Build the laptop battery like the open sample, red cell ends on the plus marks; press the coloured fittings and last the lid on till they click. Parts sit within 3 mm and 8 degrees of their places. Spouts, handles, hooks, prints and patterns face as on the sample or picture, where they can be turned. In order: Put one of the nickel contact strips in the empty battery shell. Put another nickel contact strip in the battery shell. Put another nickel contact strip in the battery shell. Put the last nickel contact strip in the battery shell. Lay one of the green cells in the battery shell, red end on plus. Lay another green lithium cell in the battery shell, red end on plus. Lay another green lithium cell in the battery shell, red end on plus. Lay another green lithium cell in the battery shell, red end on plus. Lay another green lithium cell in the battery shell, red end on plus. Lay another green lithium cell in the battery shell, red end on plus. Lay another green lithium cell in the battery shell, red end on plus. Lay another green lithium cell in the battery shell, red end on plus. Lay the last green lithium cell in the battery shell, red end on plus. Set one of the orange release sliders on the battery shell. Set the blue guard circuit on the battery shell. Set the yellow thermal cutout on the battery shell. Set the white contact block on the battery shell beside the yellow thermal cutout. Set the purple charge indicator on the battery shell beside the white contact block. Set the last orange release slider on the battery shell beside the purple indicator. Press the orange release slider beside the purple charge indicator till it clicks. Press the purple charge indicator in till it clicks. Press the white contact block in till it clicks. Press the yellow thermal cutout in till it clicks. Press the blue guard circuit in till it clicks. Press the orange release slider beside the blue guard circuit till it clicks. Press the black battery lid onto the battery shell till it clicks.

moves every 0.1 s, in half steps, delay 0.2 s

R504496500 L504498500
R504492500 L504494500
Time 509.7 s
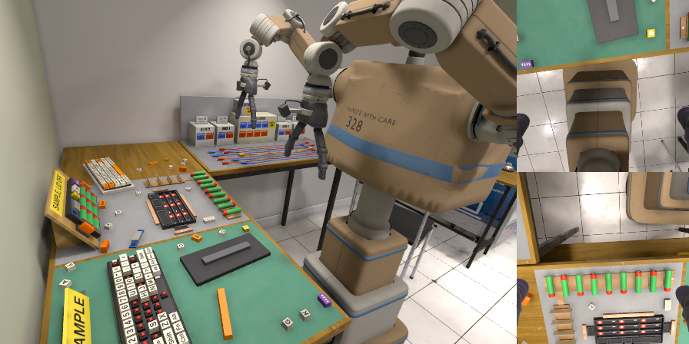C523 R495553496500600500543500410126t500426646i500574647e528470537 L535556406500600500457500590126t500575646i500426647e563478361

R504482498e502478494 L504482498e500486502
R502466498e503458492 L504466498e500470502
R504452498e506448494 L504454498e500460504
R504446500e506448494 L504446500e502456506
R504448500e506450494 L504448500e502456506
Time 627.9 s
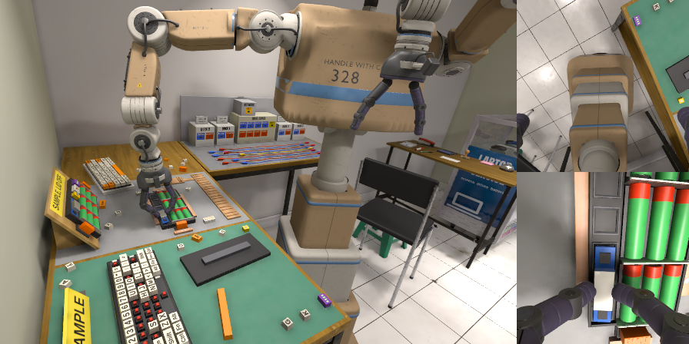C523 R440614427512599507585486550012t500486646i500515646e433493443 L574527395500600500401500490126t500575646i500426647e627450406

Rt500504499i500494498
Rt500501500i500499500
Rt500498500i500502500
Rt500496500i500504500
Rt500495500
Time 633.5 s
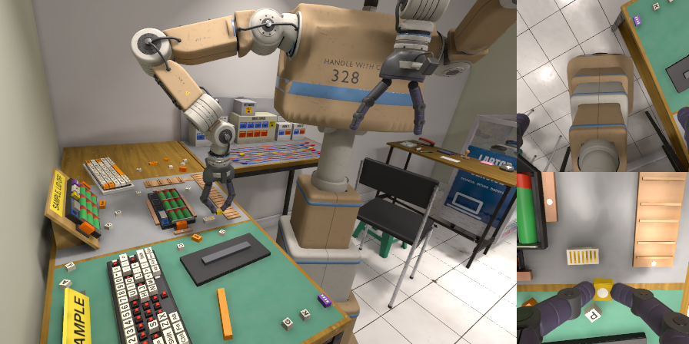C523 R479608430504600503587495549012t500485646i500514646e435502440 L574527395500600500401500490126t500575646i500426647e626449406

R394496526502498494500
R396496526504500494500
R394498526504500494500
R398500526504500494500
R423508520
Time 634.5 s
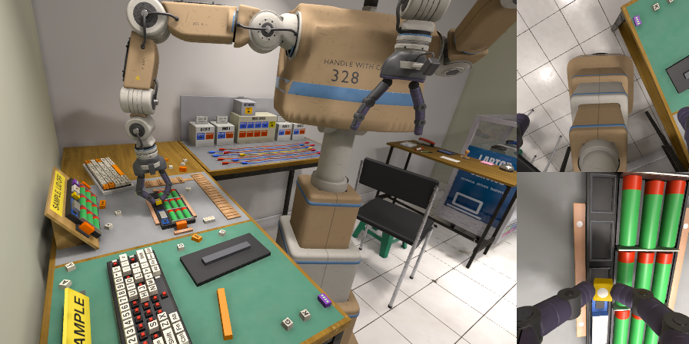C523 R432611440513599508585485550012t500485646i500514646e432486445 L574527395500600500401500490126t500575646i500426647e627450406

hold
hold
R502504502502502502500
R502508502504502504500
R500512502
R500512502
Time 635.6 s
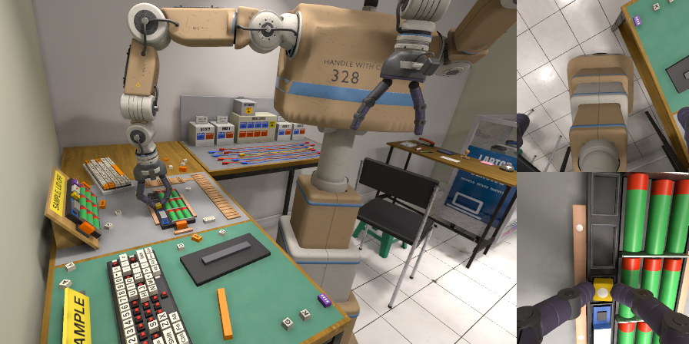C523 R432615440512599510585485550012t500485646i500514646e432490445 L574527395500600500401500490126t500575646i500426647e627450406

hold
Rt500504499i500493498
Rt500501500i500499500
Rt500498500i500502500
R500496502t500496500i500504500
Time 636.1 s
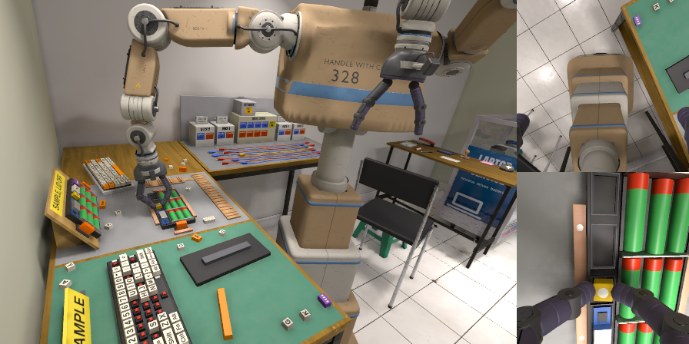C523 R432615440512599510585485550013t500485646i500515646e432490445 L574527395500600500401500490126t500575646i500426647e627450406

Rt500496500
R502496502
Rt500498500i500502500
hold
R502486502t500499500
R506468502500502502500
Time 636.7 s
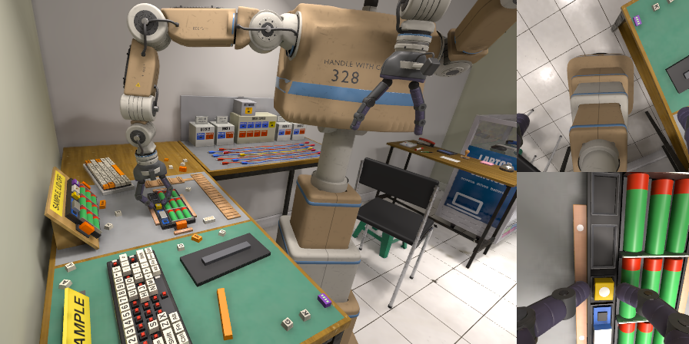C523 R432615440512599510585485550023t500480646i500520647e432490445 L574527395500600500401500490126t500575646i500426647e627450406

R526460498500520504500
R556468492503550508500
R577480486503574512500
R587490485503590514500
R589496485501598514500
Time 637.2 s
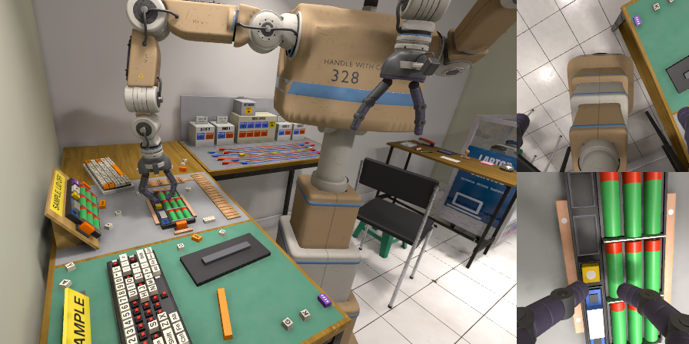C523 R438608439510599509593487535024t500479646i500520647e432484445 L574527395500600500401500490126t500575646i500426647e627449406

R585498486499598512500
R587498485497602510500
R587498485497598508500
R583500486497586508500
R565504489496560506500
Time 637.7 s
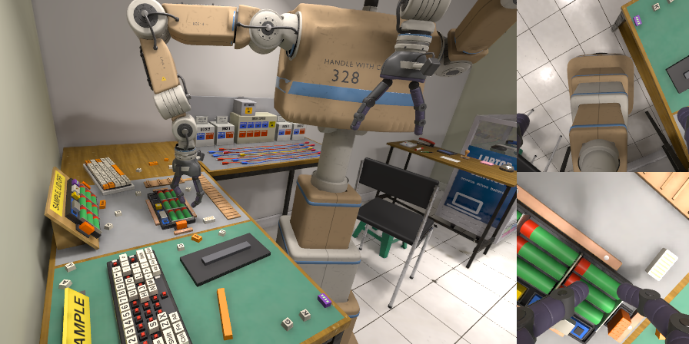C523 R460608434503600503587499451024t500479646i500520647e432488444 L574527395500600500401500490126t500575646i500426647e626450406

R545506491496536502500
hold
hold
R502498504500500500500
hold
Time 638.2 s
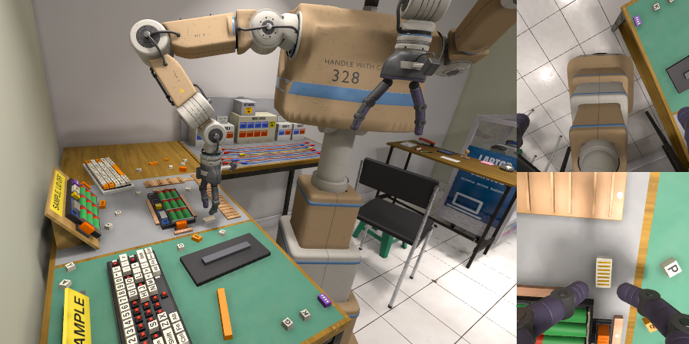C523 R474609431500600500554500416024t500479646i500520647e434499442 L574527395500600500401500490126t500575646i500426647e626449406

hold
hold
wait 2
R500498504
hold
R502498502
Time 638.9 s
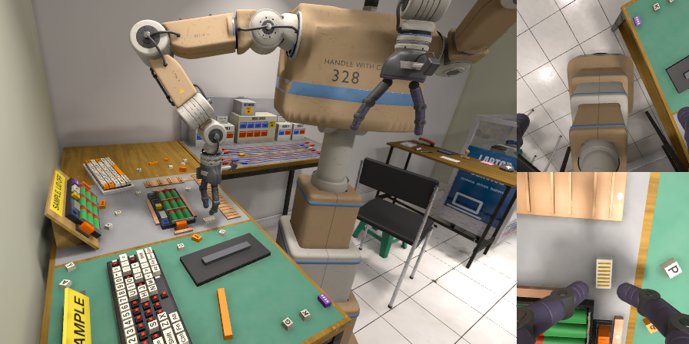C523 R475609431500600500554500416024t500479646i500520647e434500442 L574527395500600500401500490126t500575646i500426647e626450406

hold
R502500502
R504514502
R508530501
R506534502
R502530502
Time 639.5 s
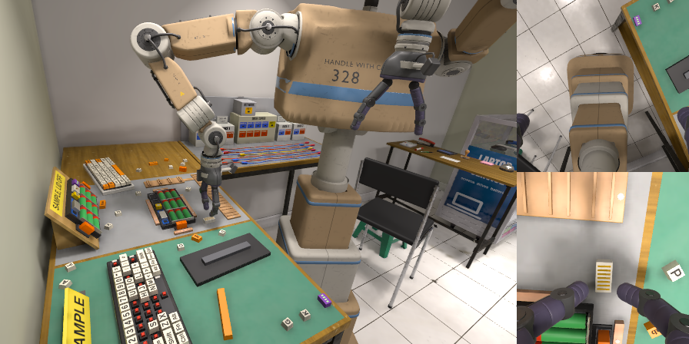C523 R475613431500600500554500416024t500479646i500520647e435503442 L574527395500600500401500490126t500575646i500426647e626450406

R502518502
hold
hold
hold
hold
Rt500505500i500495500
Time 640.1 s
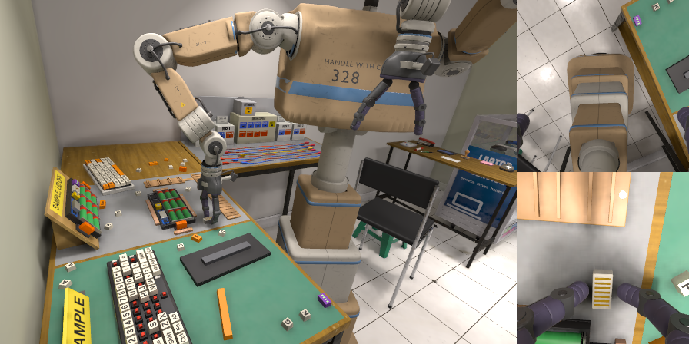C523 R475617431500600500554500416024t500479646i500520647e436506442 L574527395500600500401500490126t500575646i500426647e626449406

hold
Rt500505500i500495500
Rt500505500i500495500
Rt500501500i500498499
Rt500503498i500493497
R500498502t500507497i500488495
Rt500509496i500487495
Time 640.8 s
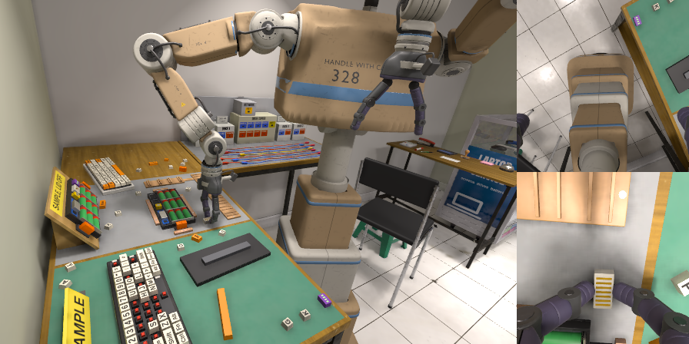C523 R475617431500600500554500416014t500485647i500516647e436506442 L574527395500600500401500490126t500575646i500426647e626450406

hold
R502492502
R502486502
R502472502500498500500
R494458504500490500500
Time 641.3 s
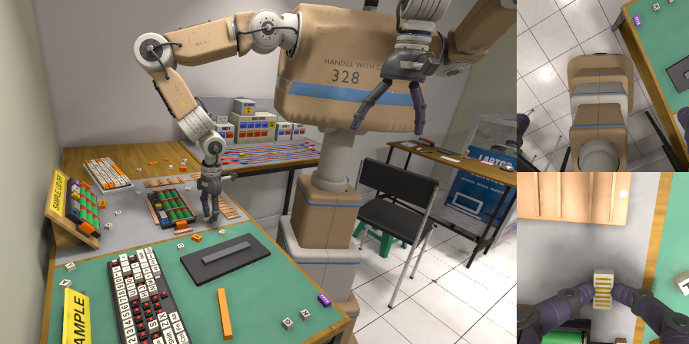C523 R475617431500600500554500416012t500485645i500514646e436506442 L574527395500600500401500490126t500575646i500426647e626450406

R461456517502464498500
R428464530504436494500
R407478537503416490500
R398490536501406488500
R396496536499402488500
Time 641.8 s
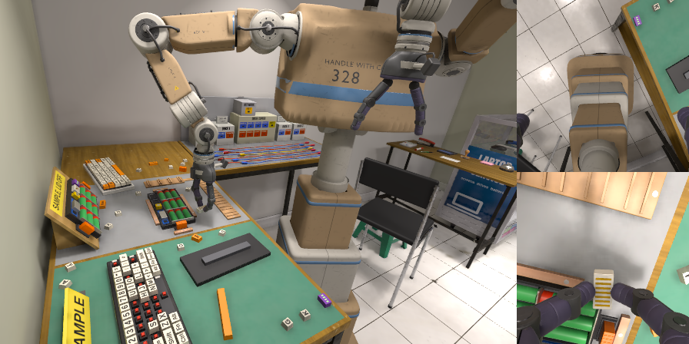C523 R467609434502600502574500433012t500485645i500514646e433493444 L574527395500600500401500490126t500575646i500426647e626449406

R399498538497402488500
R399498538495402486500
R405500537495408486500
R424508532495428490500
R450516524496452494500
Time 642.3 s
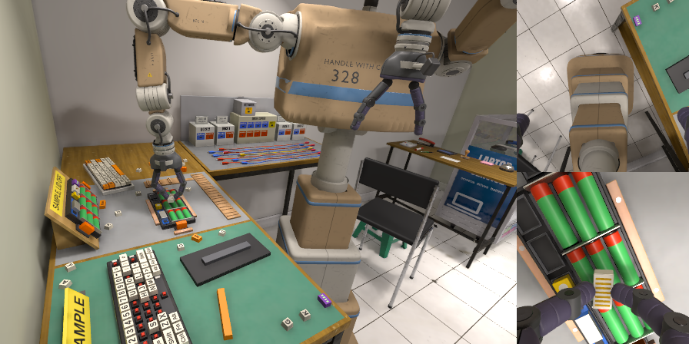C523 R440608444510599506598489514012t500485645i500514646e432482445 L574527395500600500401500490126t500575646i500426647e627450406

R477510512498476498500
R494502504
hold
hold
hold
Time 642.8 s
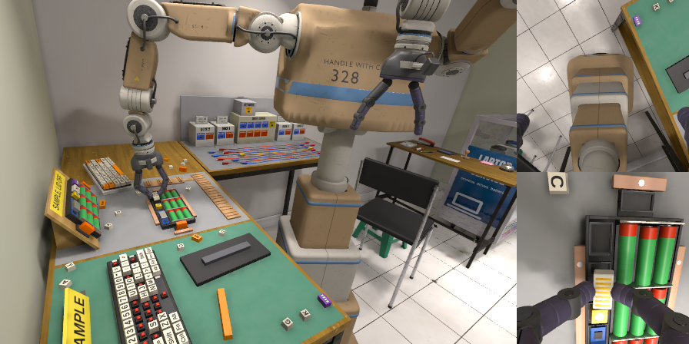C523 R427611448513599508585484551012t500485645i500514646e432485446 L574527395500600500401500490126t500575646i500426647e627450406

hold
R500504502500498500500
R500508502
R500510502
R502510502
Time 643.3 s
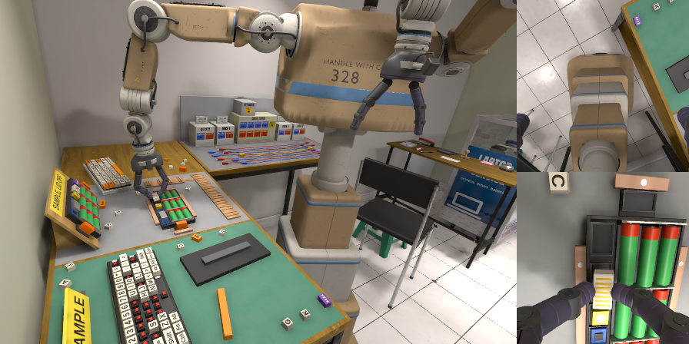C523 R427612448513599508584484551012t500485645i500514646e432486446 L574527395500600500401500490126t500575646i500426647e627450406

R502510502
R502506502
R502502502
hold
hold
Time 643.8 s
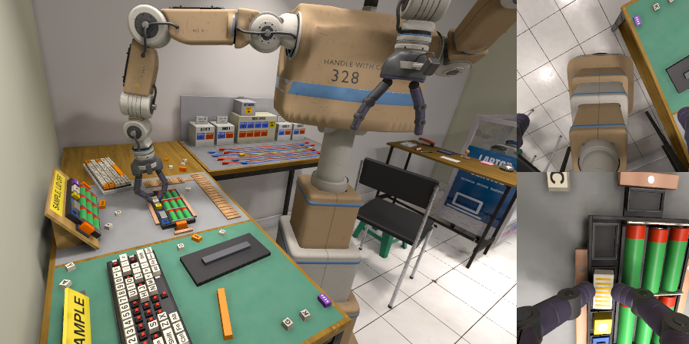C523 R427615448513599508584484551012t500485645i500514646e432489446 L574527395500600500401500490126t500575646i500426647e627450406

Rt500504499i500494498
Rt500500501i500499500
Rt500498500i500502500
Rt500496500i500503500
Rt500496499i500503499
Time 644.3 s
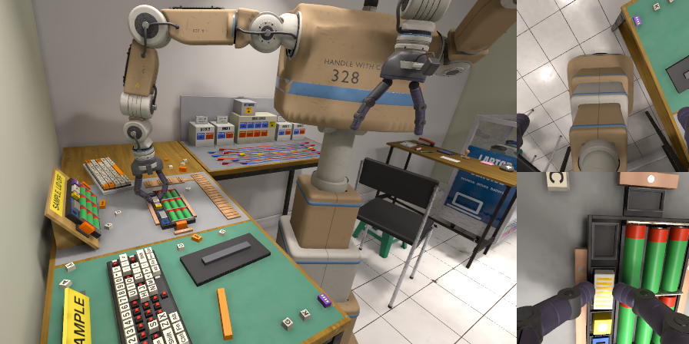C523 R427615448513599508584484551014t500485646i500516647e432490446 L574527395500600500401500490126t500575646i500426647e627450406

hold
hold
Rt500499500i500501500
R504484502t500499501
R508466499t500499501i500501501
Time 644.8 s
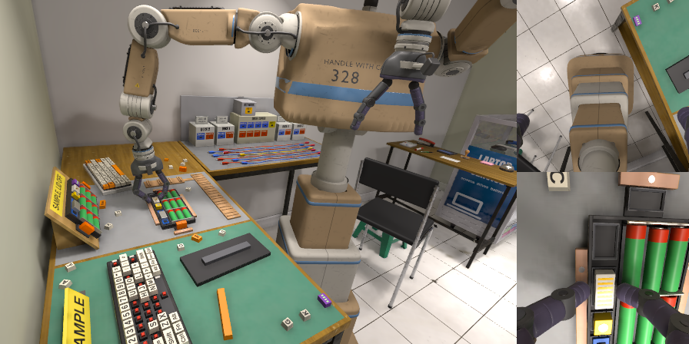C523 R427615448513599508584484551022t500481645i500519646e432490446 L574527395500600500401500490126t500575646i500426647e627450406

R527460486t500499501
R557470462
R582482446
R592490439498500502500
R594496439
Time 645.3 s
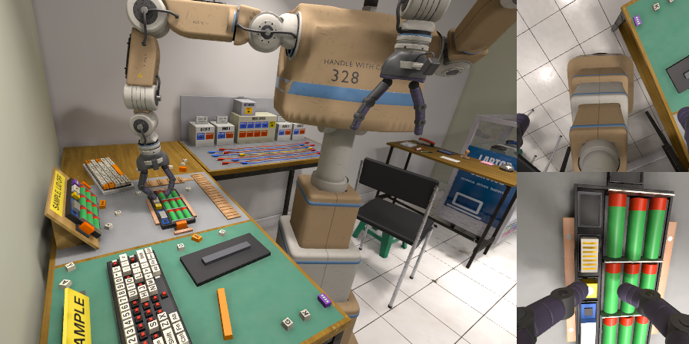C523 R436608442513599508585485551024t500479646i500521647e432483445 L574527395500600500401500490126t500575646i500426647e627450406

R593498437498502502500
R592498439498502502500
R594496439498502504500
R596496439
R594498439498500502500e521572460
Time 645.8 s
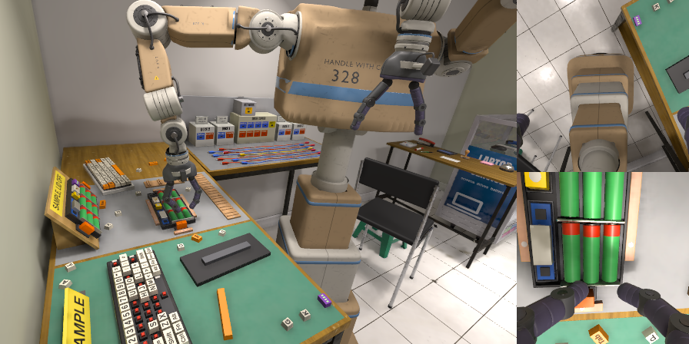C523 R460608425511599507585488550024t500479646i500520647e432489443 L574527395500600500401500490126t500575646i500426647e626450406

R594498439498502504500
R592498439498502504500
R594498439498502504500
R592498441498500504500
R594496441498500504500e570556422
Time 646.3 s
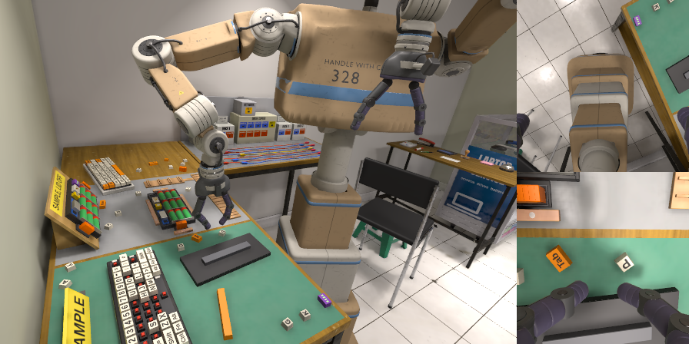C523 R484608408508600505586491549024t500479646i500520647e439509432 L574527395500600500401500490126t500575646i500426647e626450406

R596496439498502504500e578534412
R594496439496502504500e583512405
R594498439e589496407
R594498439498502504500e595486411
R592496441498502504500e598478420
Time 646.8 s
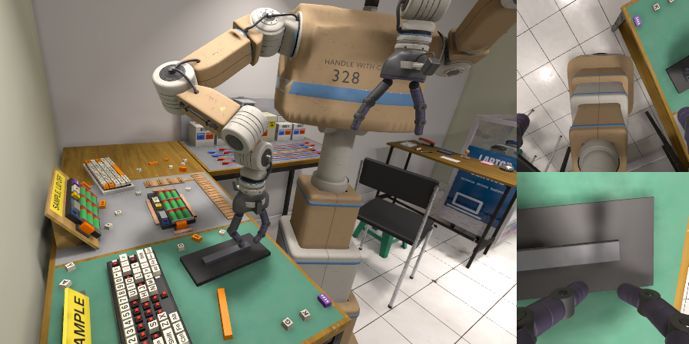C523 R509608391504600503587495549024t500479646i500520647e458521411 L574527395500600500401500490126t500575646i500426647e626449406

R594496439496500504500e605480432
R592496439496500504500e607488452
R594496439
R592496441498502502500
R584500445
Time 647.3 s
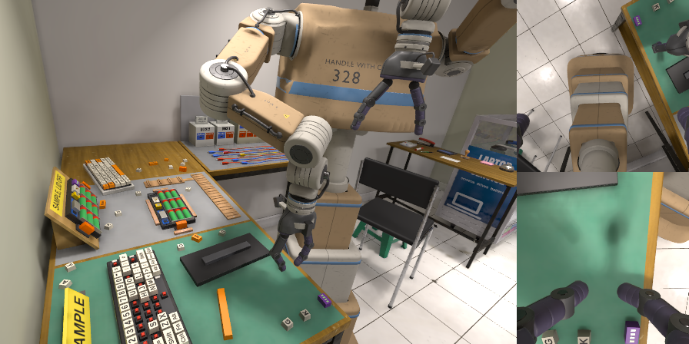C523 R533608374501600501588499548024t500479646i500520647e485517391 L574527395500600500401500490126t500575646i500426647e626449406

R565506459
R538506475
R515500491
R504498500
R500498504498500500500
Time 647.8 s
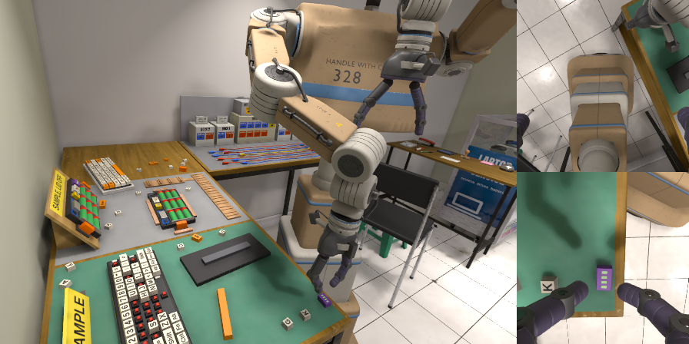C523 R550609362500600501588500547024t500479646i500520647e510515388 L575527395500600500401500490126t500575646i500426647e626449406

hold
hold
R500514502
R502530500
R502536502
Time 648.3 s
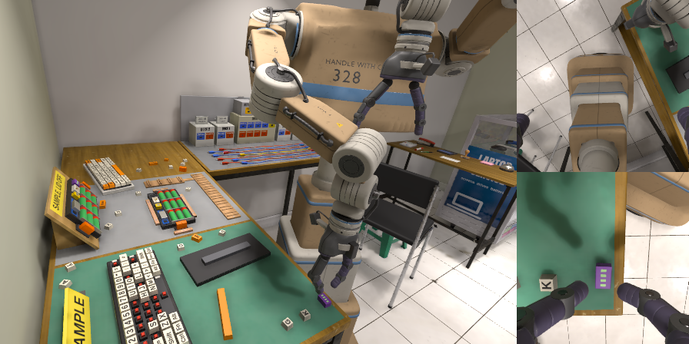C523 R550610362500600500588500547024t500479646i500520647e511515388 L574527395500600500401500490126t500575646i500426647e626449406

R502530502
R502516504
hold
hold
R498496502
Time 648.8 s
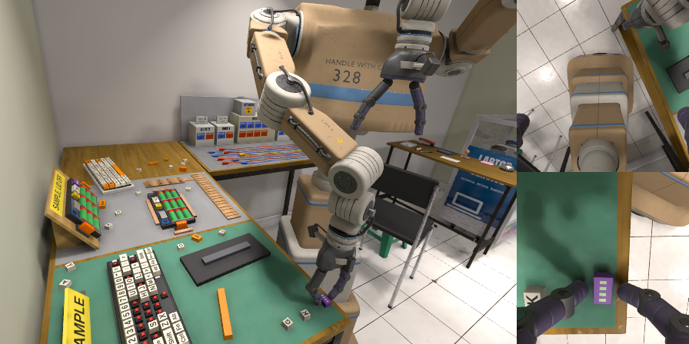C523 R550617362500600500588500547024t500479646i500520647e515519390 L574527395500600500401500490126t500575646i500426647e626449406

hold
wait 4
Rt500506500i500494500
hold
Rt500506500i500494500
Rt500506500i500494500
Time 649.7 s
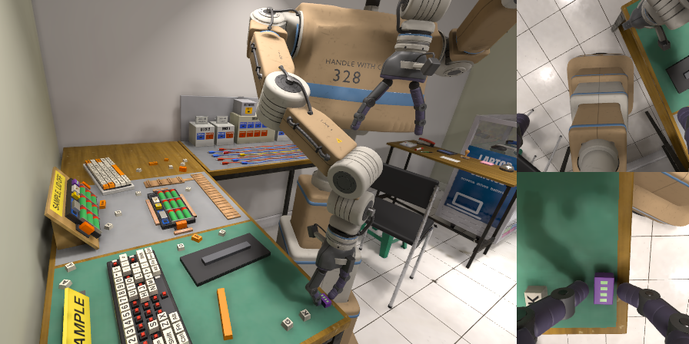C523 R550617362500600500588500547022t500481646i500519647e515519390 L574527395500600500401500490126t500575646i500426647e626449406

Rt500503499i500495498
R500496504t500506497i500490496
Rt500509495i500486493
hold
R500494504t500510496i500486494
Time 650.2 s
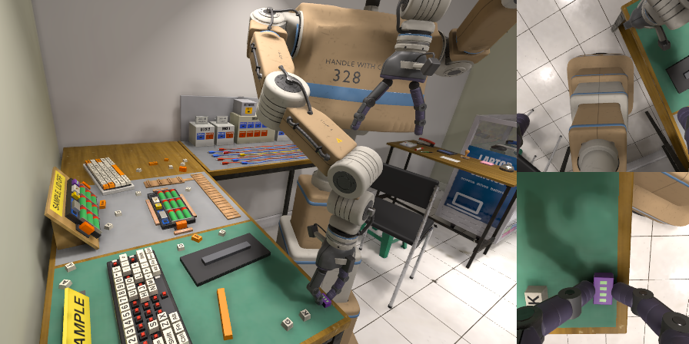C523 R550617362500600500588500547013t500485646i500515647e515519390 L574527395500600500401500490126t500575646i500426647e626449406

R500490504i500486495
R498478502
R498460504500498500500
R481454517
R449460542
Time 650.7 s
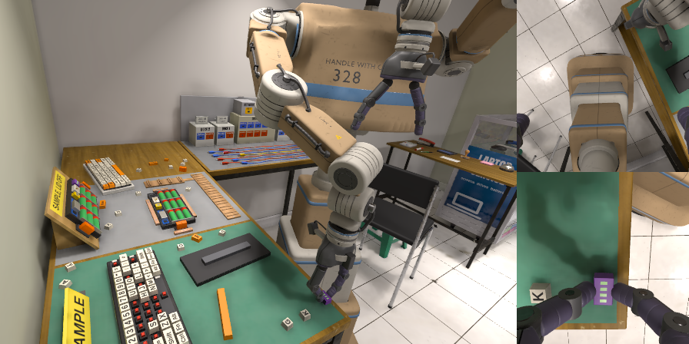C523 R550615362500600500588500547012t500486646i500515647e513518390 L574527395500600500401500490126t500575646i500426647e626449406

R424472560
R413486567502500498500e390494510
R411494569504500498500e395486516
R409498571504500498500e396486526
R411498571504498498500
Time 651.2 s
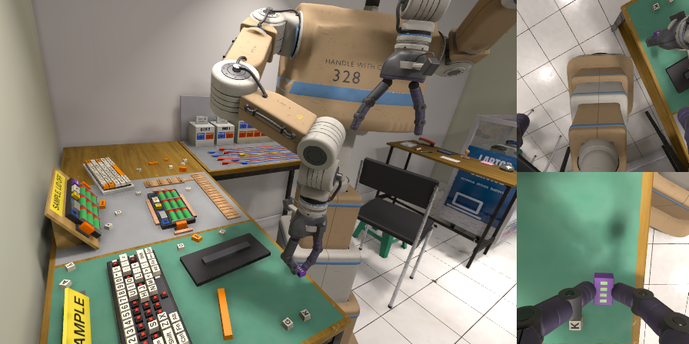C523 R534607374501600500588499548012t500486646i500515647e491516389 L574527395500600500401500490126t500575646i500426647e626449406

R411498571504498498500
R413498569504500498500
R411498571504500496500
R409498569
R411498569502498498500
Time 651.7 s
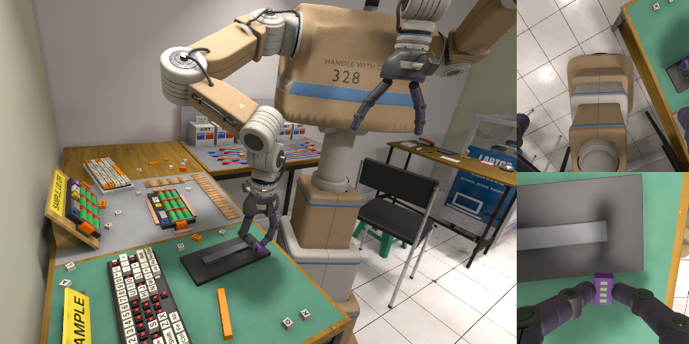C523 R510607392504600502587496548012t500486646i500515647e464513400 L574527395500600500401500490126t500575646i500426647e626449406

R413498567504498498500
R411496569504498496500
R411496569
R413498567502500496500
R411498569
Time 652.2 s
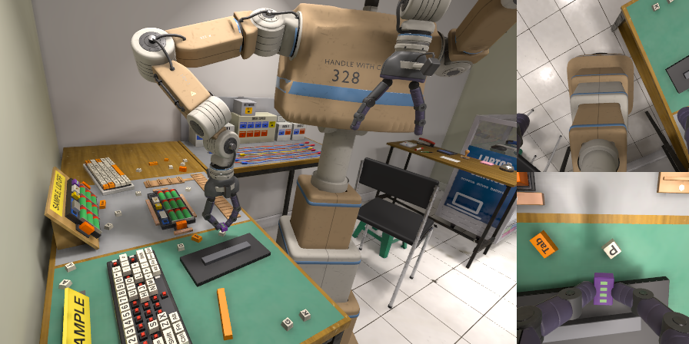C523 R485607410507600504587492549012t500486646i500515647e442505422 L574527395500600500401500490126t500575646i500426647e626449406

R411496569502500498500
R413496569502498496500
R413498567502498496500
R411498567
R411496569502500498500
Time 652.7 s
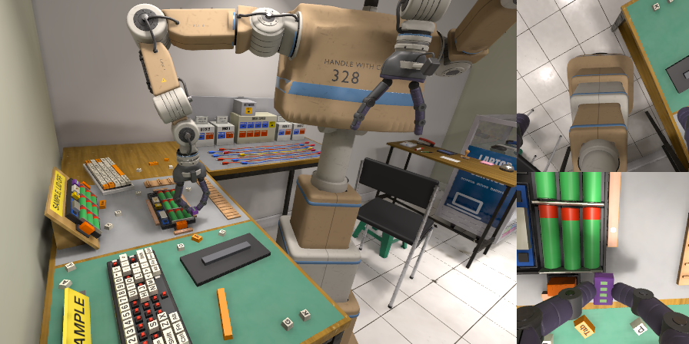C523 R462607428510599506586488550012t500486646i500515647e433491442 L574527395500600500401500490126t500575646i500426647e626450406

R411496569502500496500
R411496569
R413498567500498498500
R413498567
R424504558
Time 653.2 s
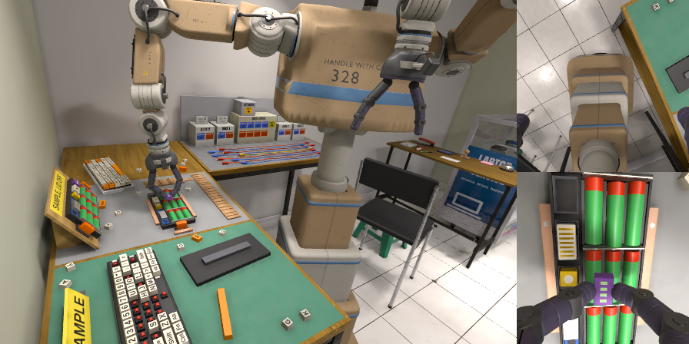C523 R437607446513599507585485550012t500486646i500515647e432482450 L574527395500600500401500490126t500575646i500426647e627450406

R445514544
R468516528
R489506513
R500498504502500500500
hold
